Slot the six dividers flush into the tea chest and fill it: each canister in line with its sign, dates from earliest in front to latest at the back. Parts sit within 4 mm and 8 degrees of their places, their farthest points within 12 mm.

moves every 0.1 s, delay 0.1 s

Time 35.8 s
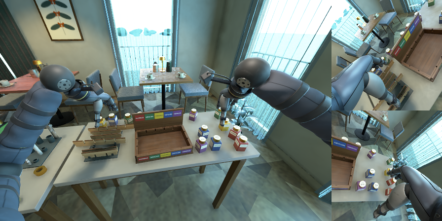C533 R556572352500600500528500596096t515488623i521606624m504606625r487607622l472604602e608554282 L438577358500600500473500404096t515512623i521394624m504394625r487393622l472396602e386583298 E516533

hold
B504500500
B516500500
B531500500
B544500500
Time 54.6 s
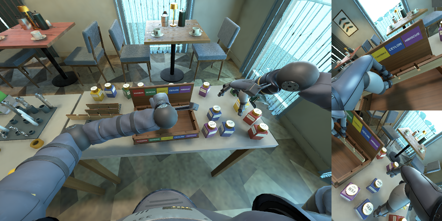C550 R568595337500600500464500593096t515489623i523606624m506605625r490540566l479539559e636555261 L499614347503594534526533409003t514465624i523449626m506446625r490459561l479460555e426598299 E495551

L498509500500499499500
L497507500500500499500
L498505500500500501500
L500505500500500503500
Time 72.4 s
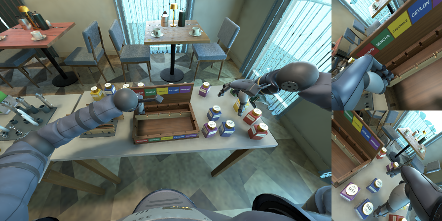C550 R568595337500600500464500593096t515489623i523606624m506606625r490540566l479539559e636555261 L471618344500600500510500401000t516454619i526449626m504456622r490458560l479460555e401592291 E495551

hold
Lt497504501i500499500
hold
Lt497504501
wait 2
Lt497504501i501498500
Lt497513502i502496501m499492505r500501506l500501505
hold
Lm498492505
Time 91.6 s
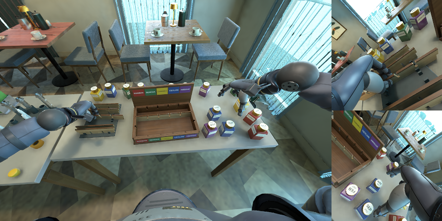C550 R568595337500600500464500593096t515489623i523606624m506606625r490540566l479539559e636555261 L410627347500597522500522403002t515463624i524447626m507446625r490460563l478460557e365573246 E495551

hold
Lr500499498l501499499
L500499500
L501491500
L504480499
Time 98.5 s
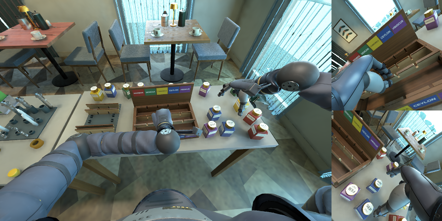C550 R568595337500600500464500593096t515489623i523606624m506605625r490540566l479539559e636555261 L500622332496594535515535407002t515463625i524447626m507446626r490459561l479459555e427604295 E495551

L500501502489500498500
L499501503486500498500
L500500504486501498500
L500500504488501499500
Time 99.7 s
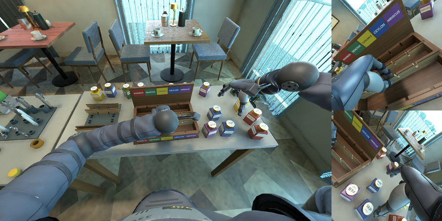C550 R568595337500600500464500593096t515489623i523606624m506605625r490540566l479539559e636555260 L500623333499600510515510402002t515463625i524447626m507446626r490459561l479459555e428603296 E495551

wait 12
Lt501494498
hold
hold
hold
hold
L499504500
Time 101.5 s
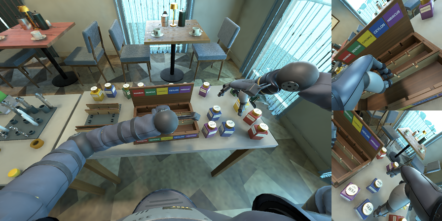C550 R568595337500600500464500593096t515489623i523606624m506606625r490540566l479539559e636555260 L500623333499600510515510402002t515463624i525447626m507446626r490459561l479459555e428603296 E495551

L499509500
L499509500
L499507500
L499505500
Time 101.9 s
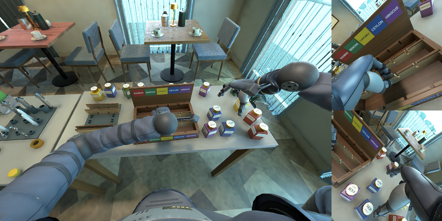C550 R568595337500600500464500593096t515489623i523606624m506605625r490540566l479539559e636555261 L500626334499600510514510402002t515463624i525447626m507446626r490459561l479459555e427604294 E495551

Lt500495499m499502499
Lt500498500i500501500m500501500
L499499500t500501500i500499500m500499500
L499492500t500502500i500498500m500498500
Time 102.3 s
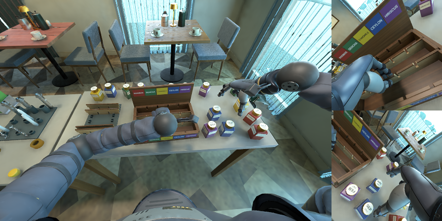C550 R568595337500600500464500593096t515489623i523606624m506605625r490540566l479539559e636555261 L500626334499600510515510402003t515464625i525446626m507445626r490459561l479459555e427604294 E495551

L496482500499500500500t500503500i500496500m500496500e499491507
L489472500497501499500t500504500i500495500m500495500
L479467500496501499500t500503500i499495500r500500502l500500502
L467470500496501500500t500501500i499496500l500501503
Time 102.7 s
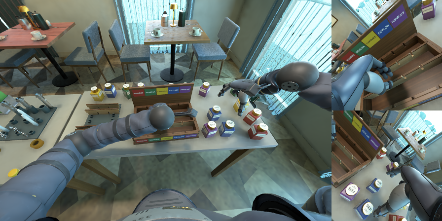C550 R568595337500600500464500593096t515489623i523606624m506605625r490540566l479539559e636555261 L496618333500600507514507401011t515467625i525442626m507441626r490459561l479459555e426601296 E495551

L457476500495502500500t500499500r500500503e464486497
L451484500495502499500i500499500l500501502e451477493
L450490500495501499500i500500499r500500502e443469489
L449495499495501500500r500500502l500500501e446475480
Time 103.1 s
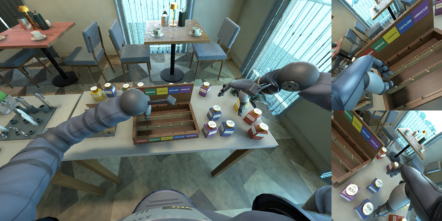C550 R568595337500600500464500593096t515489623i523606624m506606625r490540566l479539559e636555260 L478609333501600500512500401013t515467625i524439626m507440626r490459564l478461558e411594295 E495551

L449499499495501500500e452485472
L449503499495501499500r500501501
L449505500496501499500
L449507500496501500500
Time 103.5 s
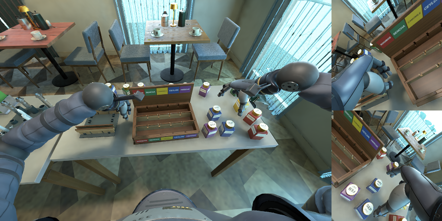C550 R568595337500600500464500593096t515489623i523606624m506606625r490540566l479539559e636555260 L453609333502600492510492401013t515467625i524439625m507440626r490460566l478460559e385585280 E495551

L449509500495501500500
L450510500495502500500
L450512500496502500500
L453513499496501500500
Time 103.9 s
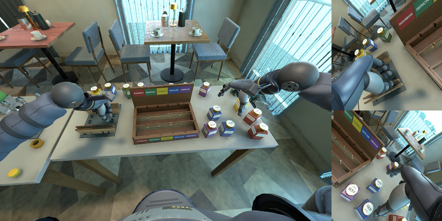C550 R568595337500600500464500593096t515489623i523606624m506605625r490540566l479539559e636555260 L430613333501599485507485401013t515467625i524439625m507440626r490460566l478460559e372579263 E495551

L458513499495501500500
L469512500495501500500
L480510501496501500500
L491506501
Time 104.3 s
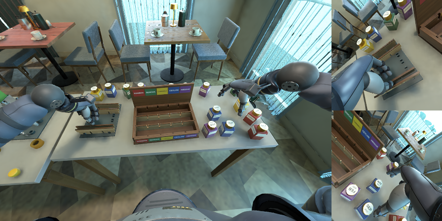C550 R568595337500600500464500593096t515489623i523606624m506606625r490540566l479539559e636555261 L416618333501598478505478403013t515467625i524439625m507440626r490460566l478460559e368576256 E495551

L497502500499500500500
hold
hold
hold
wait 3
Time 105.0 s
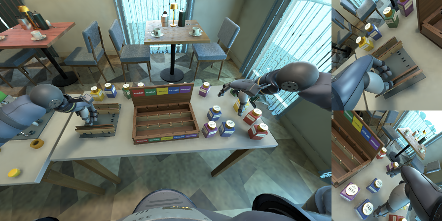C550 R568595337500600500464500593096t515489623i523606624m506606625r490540566l479539559e636555261 L416619333501597477505477403013t515467625i524439625m507440626r490460566l478460559e368575255 E495551

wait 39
L500504500499500500500
L501509500497500500500
L501511500
L500510501
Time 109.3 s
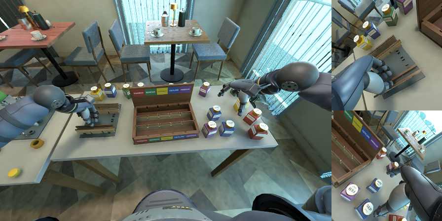C550 R568595337500600500464500593096t515489623i523606624m506605625r490540566l479539559e636555260 L416622332501597475506475403013t515467625i524439625m507440626r490460566l478460559e368577256 E495551

L500508500
L500505500
L500503501
hold
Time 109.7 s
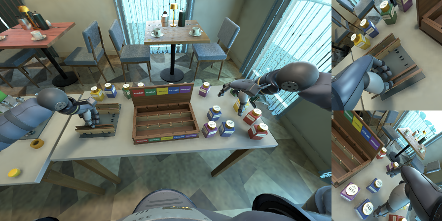C550 R568595337500600500464500593096t515489623i523606624m506606625r490540566l479539559e636555261 L416624333501597475505475403013t515467625i524439625m507440626r490460566l478460559e369578257 E495551

L499503502
L499502503
L499502504
L500503503t500499499
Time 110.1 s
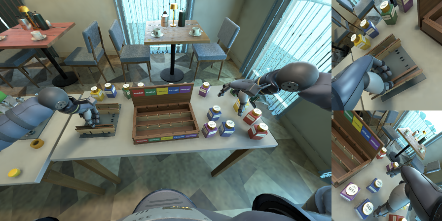C550 R568595337500600500464500593096t515489623i523606624m506606625r490540566l479539559e636555261 L416624334501597475505475403014t515468625i524439625m507440626r490460566l478460559e369578257 E495551

L500505502500500500500t500498499
L500506500
L500505499
L500504498t500497500i500504500m500505499
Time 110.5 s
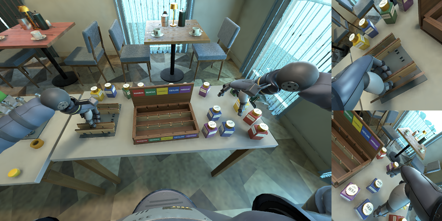C550 R568595337500600500464500593096t515489623i523606624m506606625r490540566l479539559e636555260 L416626334501597474505474403012t515467624i524439625m507440626r490460566l478460559e369579257 E495551

L500503498t500496500m500506499
Li500505500
Lt500496500i500505500m500505500
Lt500500501i500505500m499500500
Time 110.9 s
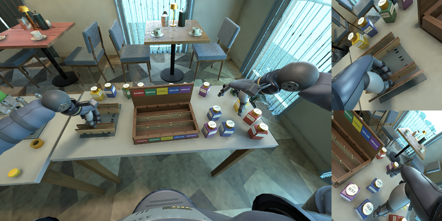C550 R568595337500600500464500593096t515489623i523606624m506606625r490540566l479539559e636555261 L416627334501597475505475403004t515463624i524445625m507445625r490460566l478460559e369579257 E495551

Lt500501500i500505500
Lt501493498i499502499m499503499
Lt501485495i498504498m500506498r500500497l501500498
Lt502481493i498505497m500508496
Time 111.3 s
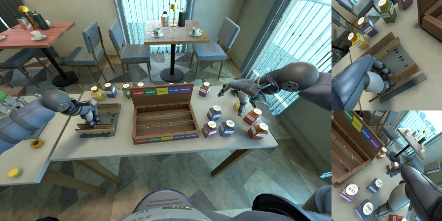C550 R568595337500600500464500593096t515489623i523606624m506606625r490540566l479539559e636555261 L416627334501597475505475403002t515463624i524447626m506446625r490460566l478460559e369579257 E495551

Lt502483494i498507497r500500497l501500497
L500499500i498509496m499509496r500500497
L500491500t501484494l501500498
L500481500r500500497l500500498
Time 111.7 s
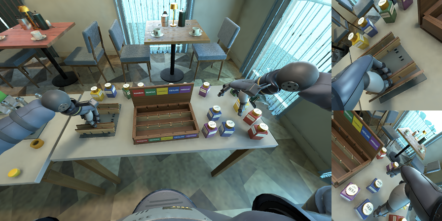C550 R568595337500600500464500593096t515489623i523606624m506606625r490540566l479539559e636555261 L416627334501597474505474403000t515461624i524446625m506446625r490460562l479460556e369579257 E495551

L501470499500502500500
L502461498501505500500r500499497l500500498
L506455495501509500500
L512455491502514500500i498508497r500499498l500499498
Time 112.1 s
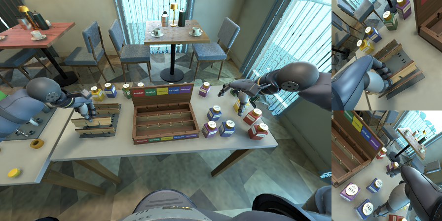C550 R568595337500600500464500593096t515489623i523606624m506606625r490540566l479539559e636555261 L417610333499597476498476403000t515462624i524446625m506447625r490460558l479460553e368574258 E495551

L518462489503517500500
L522471487503517499500
L526480487502517499500r499499499l500499499
L529486488502518499500
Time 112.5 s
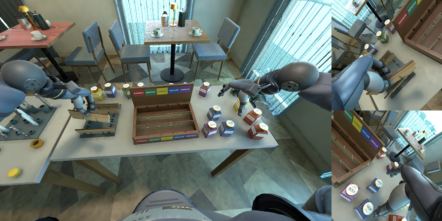C550 R568595337500600500464500593096t515489623i523606624m506606625r490540566l479539559e636555261 L426597328494598481474480406000t515462624i523446625m506447625r490459557l478459552e368571261 E495551

L530492489502518499500
L531496491503517498500r500498499
L532501493503517498500
L532504496502517498500
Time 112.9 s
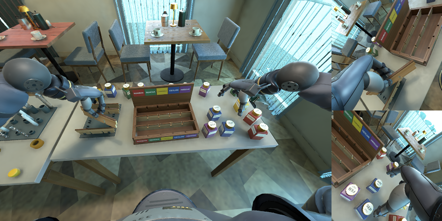C550 R568595337500600500464500593096t515489623i523606624m506606625r490540566l479539559e636555261 L439595324492599487449485415000t515462624i523446625m506447625r490457556l478459551e371574266 E495551

L532507499502517498500
L533509501502518498500
L532511504502518497500
L531512506502517497500
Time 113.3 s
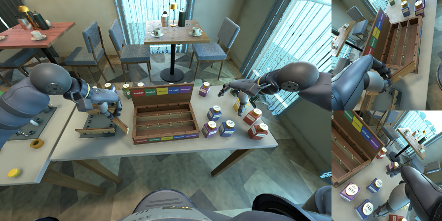C550 R568595337500600500464500593096t515489623i523606624m506606625r490540566l479539559e636555261 L452598324491599492430488429000t515462624i523446625m506447625r490457556l478459551e376578272 E495551

L530514508502517497500
L530514511502517497500
L529515513502517497500
L527516515502517497500
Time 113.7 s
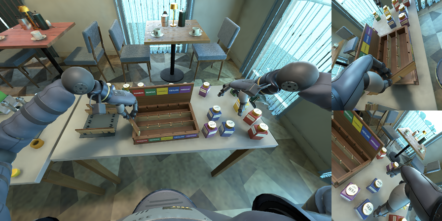C550 R568595337500600500464500593096t515489623i523606624m506606625r490540566l479539559e636555261 L467605329494600496412493453000t515462624i523446625m506447625r490457556l478459551e386585281 E495551

L524516516502517497500
L521515516502517497500
L516513514501516497500
L512511512501515497500
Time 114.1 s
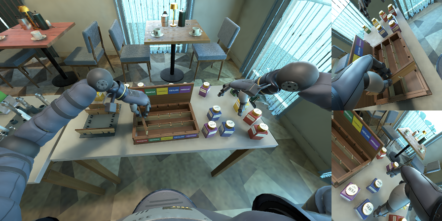C550 R568595337500600500464500593096t515489623i523606624m506606625r490540566l479539559e636555261 L476611335498600499404498474000t515462624i523446625m506447625r490457556l478459551e393588286 E495551

L507508508501512498500
L503505503501508499500t500484494m500509495
L500502501500504499500
L500500500
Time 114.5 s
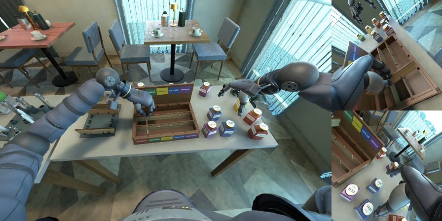C550 R568595337500600500464500593096t515489623i523606624m506605625r490540566l479539559e636555261 L478614338500600500401500490000t515462624i523446625m506447625r490457556l478459551e398590289 E495551

hold
hold
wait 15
Li499507497
hold
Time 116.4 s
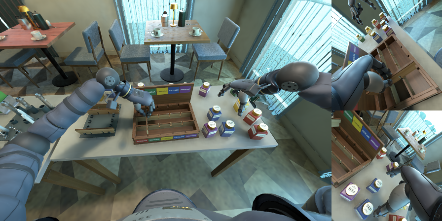C550 R568595337500600500464500593096t515489623i523606624m506605625r490540566l479539559e636555261 L478614338501600500401501489000t515462624i524446625m506447625r490457556l478459551e398590289 E495551

hold
hold
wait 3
L499502499502502497500
L499504499502504494500
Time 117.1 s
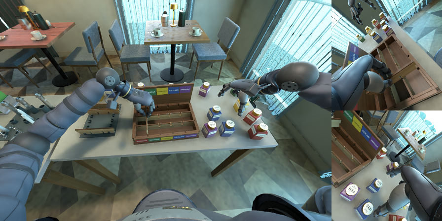C550 R568595337500600500464500593096t515489623i523606624m506605625r490540566l479539559e636555261 L478614338501600500401501489000t515462624i524446625m507447625r490457556l478459551e398590289 E495551

L499505500501503495500
L499506500
L500507500
L500509500
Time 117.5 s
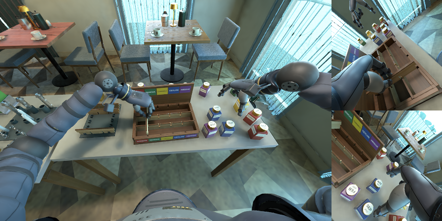C550 R568595337500600500464500593096t515489623i523606624m506605625r490540566l479539559e636555261 L478616338507600501400507493000t515462624i524446625m507447625r490457556l478459551e397593287 E495551

L500510500
L500512500
L499511500
L499511500500501499500
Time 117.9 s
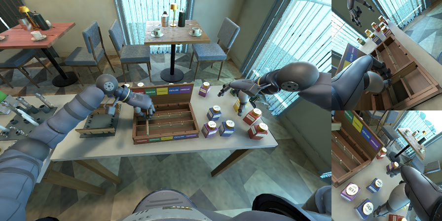C550 R568595337500600500464500593096t515489623i523606624m506605625r490540566l479539559e636555261 L478619338507600502400507493000t515461624i524446625m507446625r490457556l478459551e397594286 E495551

L496507499501501492500i498507498m499511495
L493506499501500488500
L497505499500500498500
L503503500498500511500t500487495i498509496m498512493
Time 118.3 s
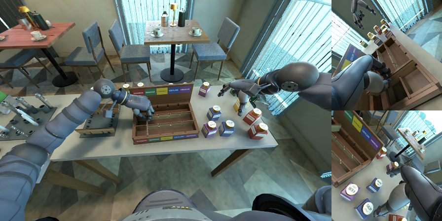C550 R568595337500600500464500593096t515489623i523606624m506606625r490540566l479539559e636555261 L478621338517599503402517494000t515460624i524445626m507446626r490457556l478459551e395597282 E495551

L507503501497500518500
L507504501498500517500
L502502499500500503500t501484494i499506498m500509495
L496502498501500490500e489505487
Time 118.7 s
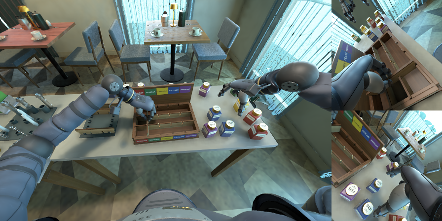C550 R568595337500600500464500593096t515489623i523606624m506606625r490540566l479539559e636555261 L479622338496600501400496494000t515463624i524447624m505448624r490457556l478459551e399593289 E495551

L495503499501500490500
L497504500
hold
hold
